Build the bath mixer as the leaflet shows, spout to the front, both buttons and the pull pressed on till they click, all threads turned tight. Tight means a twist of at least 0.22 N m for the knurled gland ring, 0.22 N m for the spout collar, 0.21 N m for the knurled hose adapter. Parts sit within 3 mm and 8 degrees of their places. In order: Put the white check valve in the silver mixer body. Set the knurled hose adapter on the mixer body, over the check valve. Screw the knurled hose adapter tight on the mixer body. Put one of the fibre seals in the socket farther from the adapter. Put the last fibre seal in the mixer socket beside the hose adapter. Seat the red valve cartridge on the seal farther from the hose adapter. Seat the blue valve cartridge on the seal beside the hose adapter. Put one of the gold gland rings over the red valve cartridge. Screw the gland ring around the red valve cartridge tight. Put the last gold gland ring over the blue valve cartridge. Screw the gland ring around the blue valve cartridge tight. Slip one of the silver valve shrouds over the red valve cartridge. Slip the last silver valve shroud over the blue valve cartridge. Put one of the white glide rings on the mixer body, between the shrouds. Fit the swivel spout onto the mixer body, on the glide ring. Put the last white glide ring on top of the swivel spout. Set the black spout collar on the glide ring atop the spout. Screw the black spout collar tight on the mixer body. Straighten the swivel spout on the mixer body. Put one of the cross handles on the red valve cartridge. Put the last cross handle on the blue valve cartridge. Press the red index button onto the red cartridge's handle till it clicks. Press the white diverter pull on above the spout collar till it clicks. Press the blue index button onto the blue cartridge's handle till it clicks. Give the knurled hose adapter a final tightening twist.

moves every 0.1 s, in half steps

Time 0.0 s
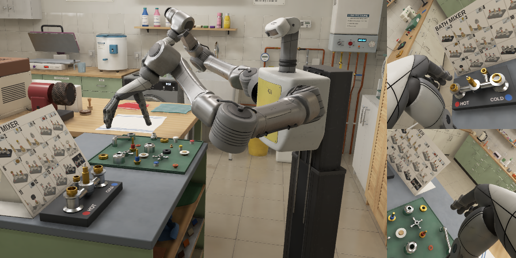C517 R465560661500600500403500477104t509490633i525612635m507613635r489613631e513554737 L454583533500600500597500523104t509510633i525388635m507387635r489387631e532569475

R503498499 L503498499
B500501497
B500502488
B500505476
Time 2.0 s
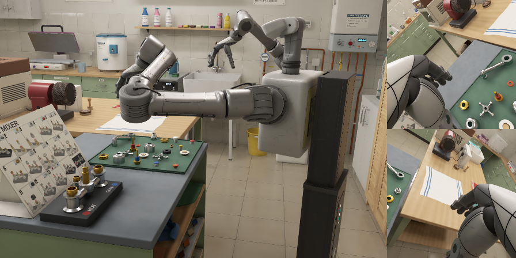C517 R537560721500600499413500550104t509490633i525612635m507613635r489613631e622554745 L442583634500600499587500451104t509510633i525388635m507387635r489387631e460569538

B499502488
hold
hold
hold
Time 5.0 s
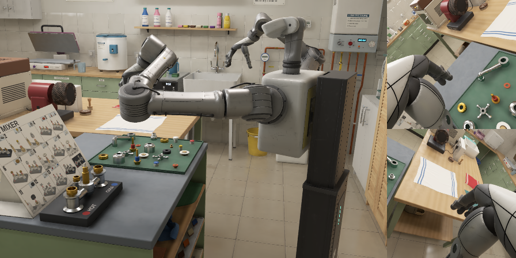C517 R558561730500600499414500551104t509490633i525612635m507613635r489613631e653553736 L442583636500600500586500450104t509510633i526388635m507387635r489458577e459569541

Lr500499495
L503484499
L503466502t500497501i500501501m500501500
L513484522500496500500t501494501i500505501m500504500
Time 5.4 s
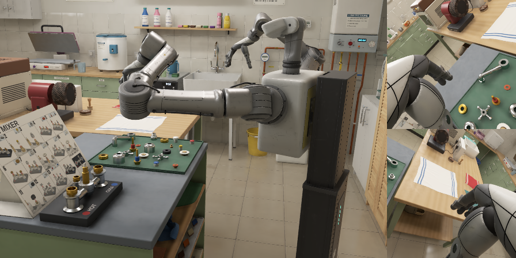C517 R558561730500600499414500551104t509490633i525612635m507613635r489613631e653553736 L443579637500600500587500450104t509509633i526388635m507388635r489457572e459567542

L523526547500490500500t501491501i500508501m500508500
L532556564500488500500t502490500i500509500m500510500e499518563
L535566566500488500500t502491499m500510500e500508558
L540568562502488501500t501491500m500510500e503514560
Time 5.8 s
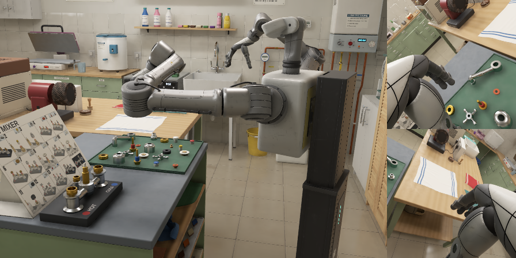C517 R558561731500600499414501551104t509490633i525612635m507613635r489613631e653553736 L449592650500600499591499458079t511496634i526400636m506400635r489457572e459569554

L546568556502488501500t501491500i500503499m500511500e506530560
L551570547502488501500t502490500i500507499m500511500e508532556
L555572540500488500500t502490500i500509500m500511500e508514552
L560570532500488500500t502490500i500510500m500510500e509504547
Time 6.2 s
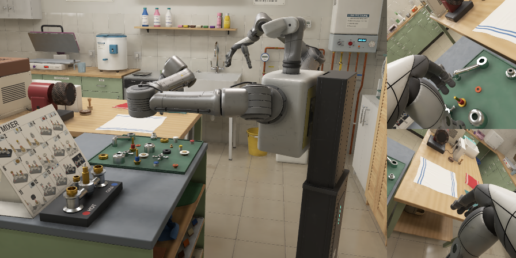C517 R558561730500600499414501551104t509490633i525612635m507613635r489613631e653553736 L461607661500600500594500467056t513484634i526408636m506414635r489457572e460573566

L567572524500488500500t501491500i500510500m500511500e510502546
L571568515502488501500t501491500i500511500m500511500e510492546
L574566505502488501500t501491500i500511500m500505500e510476541
L575566499501488498500t500498500i500511500m500505500e512478547
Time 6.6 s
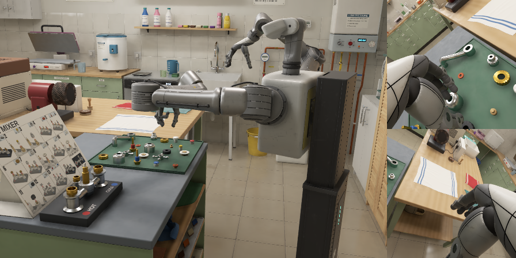C517 R558561730500600499414501551104t509490633i525612635m507613635r489613631e653553736 L474621664499600500597501474035t515474634i526421636m506425635r489457572e462571575

L576562494499488497500t500498500i500505500e513474548
L565558493499490497500m500501500e517480545
L548544494500492500500t501489498i499504499m500505498r500500498e511494537
L528526496t500499500i500502500m501500500r500500499e509506524
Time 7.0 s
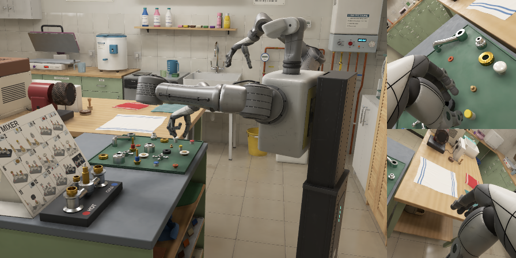C517 R558561730500600499414500551104t509490633i525612635m507613635r489613631e653553736 L488634663499600500598501482023t516468633i525428635m506430634r489457571e465568584

L512508496t500497499i500503499m500502499
Lt499504501i501499500m500498501r500500501
hold
hold
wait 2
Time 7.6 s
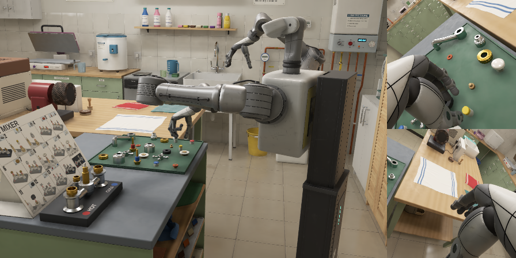C517 R558561730500600499414500551104t509490633i525612635m507613635r489613631e653553736 L489634663500600500598500482027t515471634i526428635m507428635r489457571e466568585

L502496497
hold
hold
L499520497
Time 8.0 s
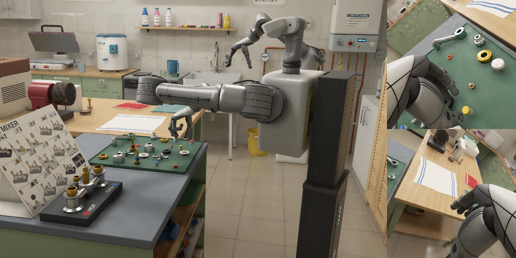C517 R558561730500600499414500551104t509490633i525612635m507613635r489613631e653553736 L489634663500600500598500482027t515471634i526428635m507428635r489457571e466568585

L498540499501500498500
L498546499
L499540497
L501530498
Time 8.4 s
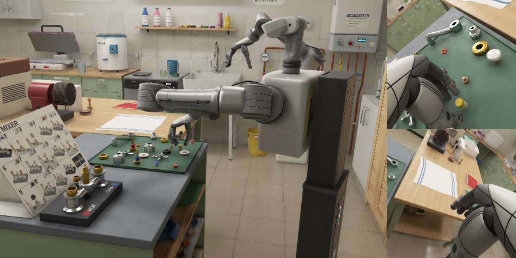C517 R558561730500600499414500551104t509490633i525612635m507613635r489613631e653553736 L489644663500600500598500482027t515471634i526428635m507428635r489457571e466575585

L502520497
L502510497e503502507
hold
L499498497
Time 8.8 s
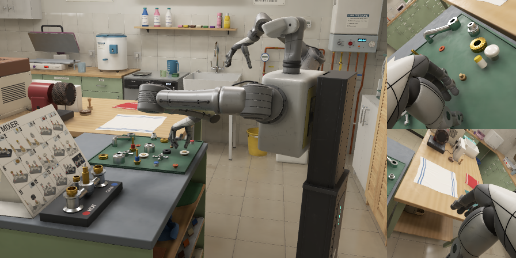C517 R558561730500600499414500551104t509490633i525612635m507613635r489613631e653553736 L489646663500600500598500482027t515471634i526428635m507428635r489457571e466576586

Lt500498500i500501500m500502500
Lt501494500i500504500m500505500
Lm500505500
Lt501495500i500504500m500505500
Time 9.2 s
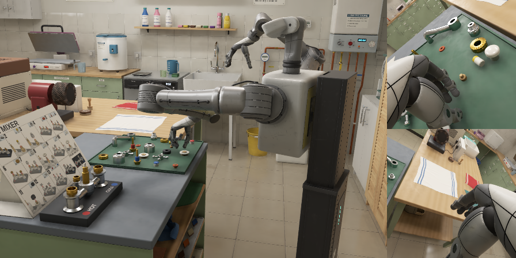C517 R558561730500600499414500551104t509490633i525612635m507613635r489613631e653553736 L489646663500600500598500482019t516466634i526431635m507432635r489457571e466576586

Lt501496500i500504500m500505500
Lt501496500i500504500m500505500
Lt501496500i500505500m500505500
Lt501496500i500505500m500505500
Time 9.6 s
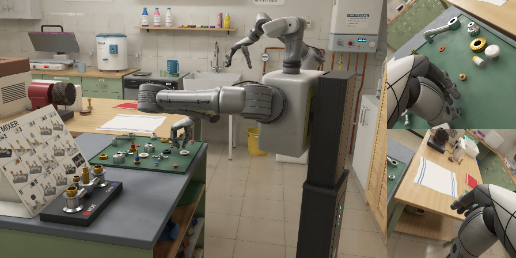C517 R558561730500600499414500551104t509490633i525612635m507613635r489613631e653553736 L489646663500600500598500482007t517461634i526437635m507439636r489457571e466576586

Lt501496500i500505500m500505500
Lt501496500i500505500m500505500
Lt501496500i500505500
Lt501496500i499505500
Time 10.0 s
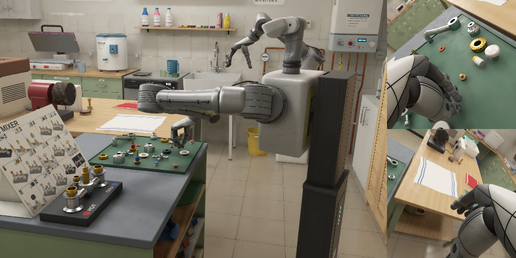C517 R558561730500600499414500551104t509490633i525612635m507613635r489613631e653553736 L489646663500600500598500482000t517456634i526443636m507444636r489457571e466576586

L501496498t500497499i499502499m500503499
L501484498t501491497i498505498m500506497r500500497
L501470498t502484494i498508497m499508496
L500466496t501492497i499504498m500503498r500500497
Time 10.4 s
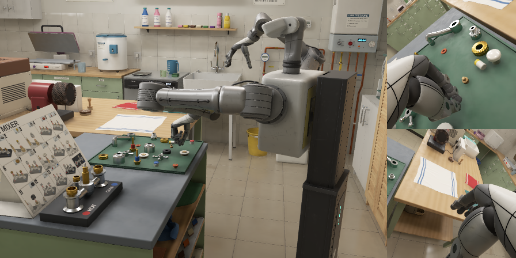C517 R558561730500600499414500551104t509490633i525612635m507613635r489613631e653553736 L489642663500600500598500482000t518453634i525444635m506447635r489456569e466574585

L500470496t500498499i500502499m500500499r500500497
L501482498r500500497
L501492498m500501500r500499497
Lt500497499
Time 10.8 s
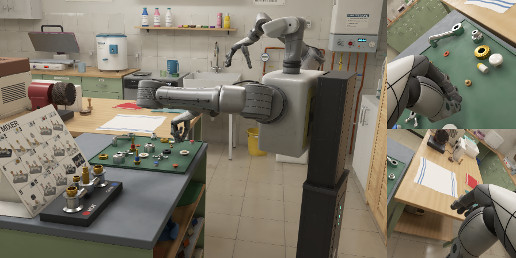C517 R558561730500600499414500551104t509490633i525612635m507613635r489613631e653553736 L489639663500600500598500482000t518455634i526444635m507446635r489456565e466572585

hold
L501496498
L501488498t499502500i500498500m500497500r500500502
L501478498t498510501i501490501m500488501r500501505
L502474497t497515501i500486501m501482501r500501506
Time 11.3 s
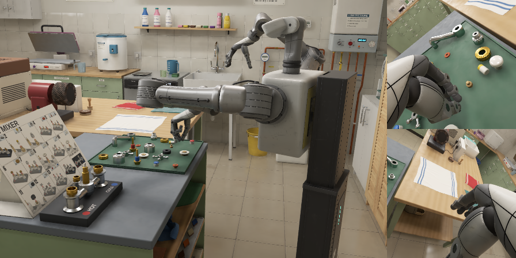C517 R558561730500600499414500551104t509490633i525612635m507613635r489613631e653553736 L489637663500600500598500482000t517458634i526441635m507442635r489456567e466571585

L502476497t498513500i500487500m500486500
L501486498r500500502
hold
hold
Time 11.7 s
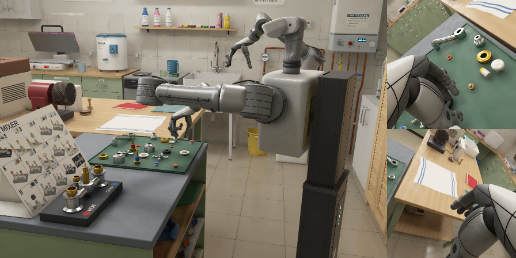C517 R558561730500600499414500551104t509490633i525612635m507613635r489613631e653553736 L489634663500600500598500482026t515470634i526428635m507428635r489457571e466569585

hold
L500498496
Lt499505501i499494502m499504498
Lt497516502i497481503m498517485
Lt495529501i493469501m499523467
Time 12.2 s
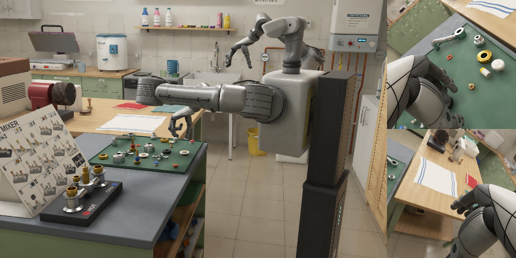C517 R558561730500600499414500551104t509490633i525612635m507613635r489613631e653553736 L489634663500600500598500482033t514476635i525420638m506435630r489456571e466569585

Lt495530499i494470498m501518456
Lt497524497i494480496m501507464
Lm501502483
Lm500501494
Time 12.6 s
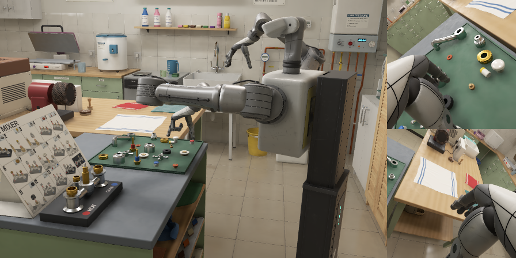C517 R558561730500600499414500551104t509490633i525612635m507613635r489613631e653553736 L489634663500600500598500482072t509509633i517388634m507454583r489456571e466569585

Lm500500497
L501498498t500498501i499505501
L495498504505514496500t501494501i499509501
L491496511508528491500t501491501i499511501e487498464
L486496512510532487500t502490500i500510500e483498455
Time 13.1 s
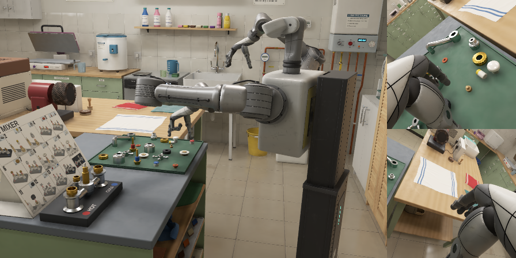C517 R558561730500600499414500551104t509490633i525612635m507613635r489613631e653553736 L488634664502600502597498476066t509507634i516396636m506453581r489456571e464569581

L486498512511532486500t501493500i500510500e484506453
L487500513513534487500i500510500e484510453
L488498516512534488500t500498499i500510500
L486498515512534488500t501494500i500511500
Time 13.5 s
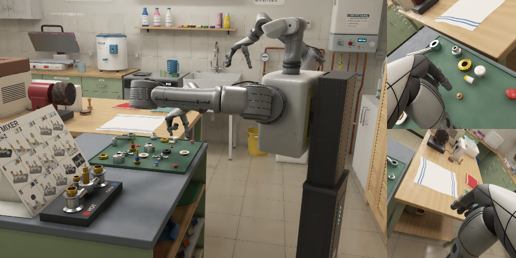C517 R558561730500600499414500551104t509490633i525612635m507613635r489613631e653553736 L486634669514599507586491450050t511498634i516410636m506453581r489456571e461570572

L486500515513534487500t501491500i500511500
L486500515513534487500t502490500i500511500
L483502516512534488500t501491500i500511500
L485502517512534488500t501491500i500506500
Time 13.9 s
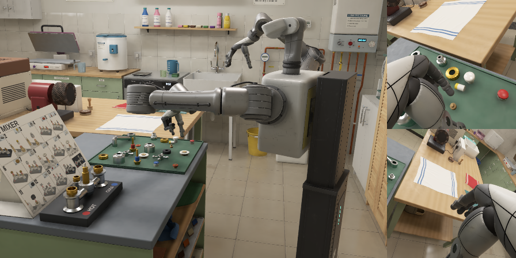C517 R558561730500600499414500551104t509490633i525612635m507613635r489613631e653553736 L483635673526596509570488429032t513486634i516424636m506453580r489456571e460572564

L485502517513534487500t501491500i500505500
L485502517513534487500t502491500e499498495
L485504517512532488500t502491500
L483504516512532488500t500497500i500502500
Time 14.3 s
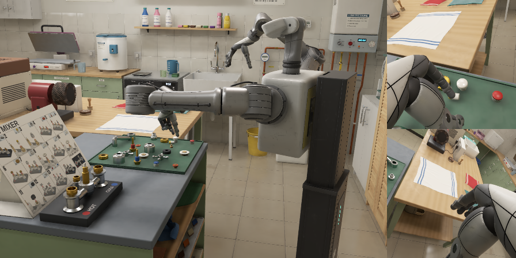C517 R558561730500600499414500551104t509490633i525612635m507613635r489613631e653553736 L480636677537593509549489413018t514475634i516428636m507453580r489456571e460572562

L484506518511532486500t500496499i500507498m500500499r500500499
L483506520510532487500t500499500i500501500m500499500r500500501
L484506518512532488500t501496500r500500501
L484508518512534488500t500496499i500503499m500499500r500500499
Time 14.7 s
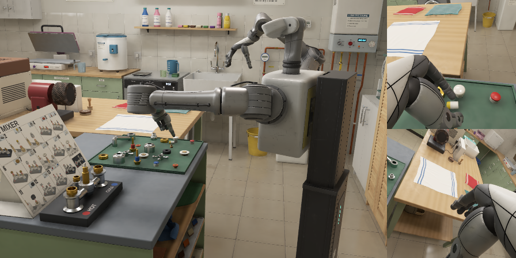C517 R558561730500600499414500551104t509490633i525612635m507613635r489613631e653553736 L478637681546589506528491404014t515473634i517431635m507453580r489457571e460573567

L486510520511534490500t500499500i499499500m500501500r500500499
L486510520511534490500t500499500i500500499
L487510518509532489500i500497501m500500501r500500501
L495506509507520492500
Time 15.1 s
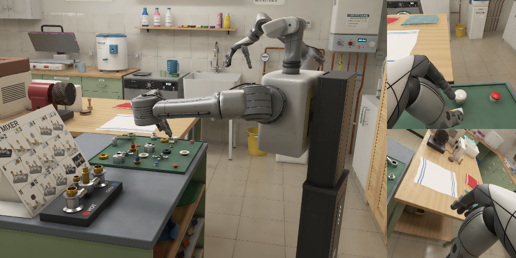C517 R558561730500600499414500551104t509490633i525612635m507613635r489613631e653553736 L474640686555583499500499400011t515470634i517431635m507453580r489457571e464585576

hold
hold
Lm500500499
L501498498
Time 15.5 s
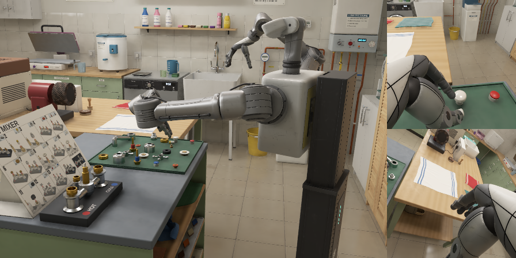C517 R558561730500600499414500551104t509490633i525612635m507613635r489613631e653553736 L474640686556583499497500400012t515470634i517429636m507453581r489456571e465586577

hold
L501506498
L500518496
L502526497500498500500
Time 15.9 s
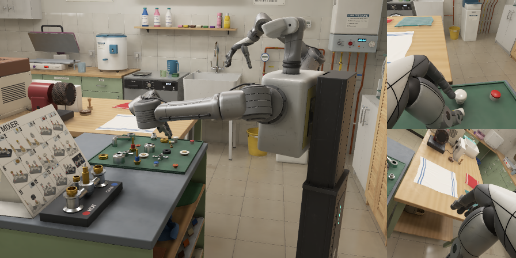C517 R558561730500600499414500551104t509490633i525612635m507613635r489613631e653553736 L474641686556583498497500400012t515469634i517430636m507453580r489456571e465588578

L502528497e505512508
L504524498500498500500
L503518499
L504514498
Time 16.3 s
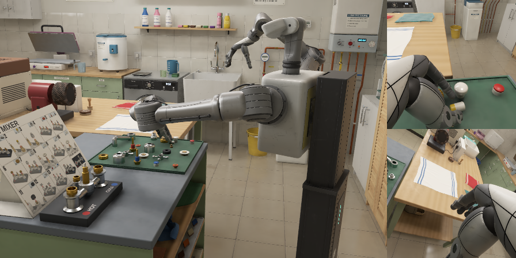C517 R558561730500600499414500551104t509490633i525612635m507613635r489613631e653553736 L474647686556583499499500400012t515469634i517430636m507453580r489456571e466590578

L505512496
L505510496t500498501i500505500
Lt500496501i500506500
Lt501496500i501507499
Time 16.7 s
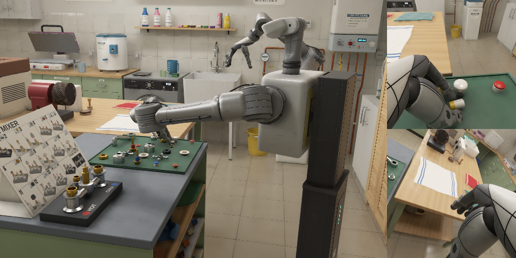C517 R558561730500600499414500551104t509490633i525612635m507613635r489613631e653553736 L475649686556583499499500400010t515469634i517432636m507453580r489456571e466591578

Lt501494500i501507500
Lt501493500
Li500505500
Lt501494499i500504499
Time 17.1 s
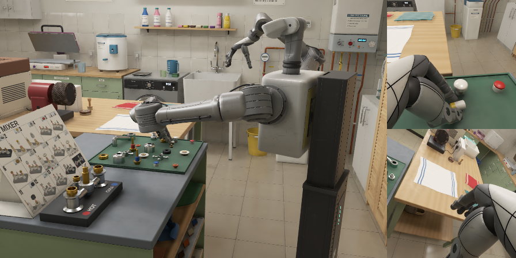C517 R558561730500600499414500551104t509490633i525612635m507613635r489613631e653553736 L474649686556583499499499400005t515467636i517439636m507453580r489456571e466591578

Lt501489497i501508497m500500499r500500498
Lt502484495i502513495m500500496r500500497
Lt502482494i502513495r500500497
L503498499t502481494i502513495m500500497r500500497
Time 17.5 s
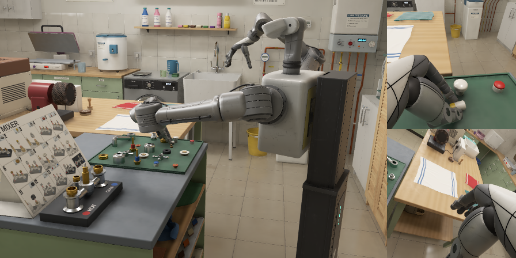C517 R558561730500600499414500551104t509490633i525612635m507613635r489613631e653553736 L475649686556583499499499400004t516467635i517441636m507453577r489456569e466591578

L500490500t502482495m500500497r500500497
L498478499t502483495m500500497r500500497
L498468496t501487497i502511497m500500497r500500497
L501464494502500504500t500491498i501508498m500500497r500499497
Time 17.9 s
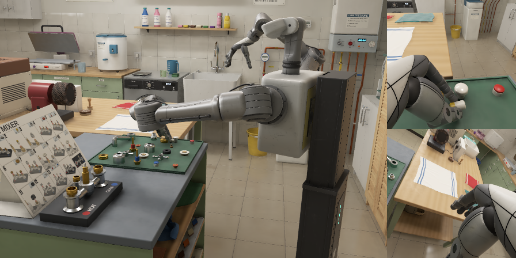C517 R558561730500600499414501551104t509490633i525612635m507613635r489613631e653553736 L474646687556583499499500400003t516465635i517439636m507453573r489456565e465589578

L508462491502500508500t500491498m500500497
L513466487500500519500t500491498r500499499
L520474482500500531500t501490498i502509497e485438475
L526482476501500538500t501489497i502511496r500499499
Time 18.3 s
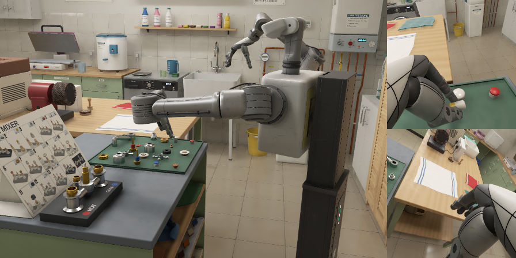C517 R558561730500600499414501551104t509490633i525612635m507613635r489613631e653553736 L476639685544590500499500400004t516466635i517439636m507452571r489455563e462580573

L528486473500500539500t501487496i502512496m500499499
L527490474500500539500t501486496i502513496m500499498r500499498
L527492474500500539500t501485496i502514495
L528496477501502540500t501484495i502516494
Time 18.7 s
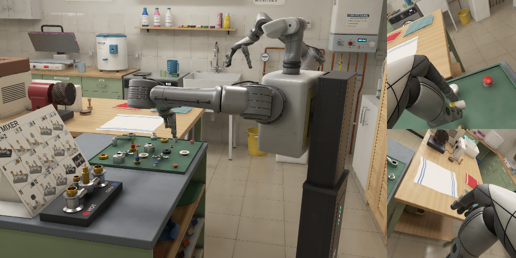C517 R558561730500600499414501551104t509490633i525612635m507613635r489613631e653553736 L481638679516599499499499400003t516465635i518439636m507451569r489454561e461567569

L527498479501502540500t501484495m500500499
L523502481501500540500t501484495
L520504482501500540500t501484495
L522506483500500539500t501484495r500499499
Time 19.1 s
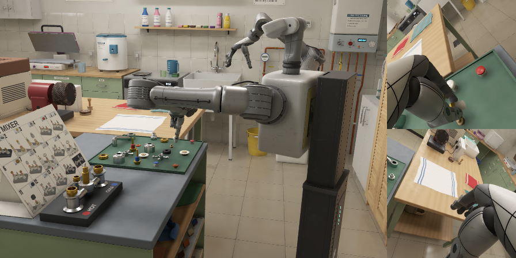C517 R558561730500600499414501551104t509490633i525612635m507613635r489613631e653553736 L484638675486599500499500400003t516465635i517440636m507451568r489454561e461569568

L522508483500500539500t501484495
L519510484501500540500t501484495
L518510485500500542500t501484495
L518512485498500541500t501484495
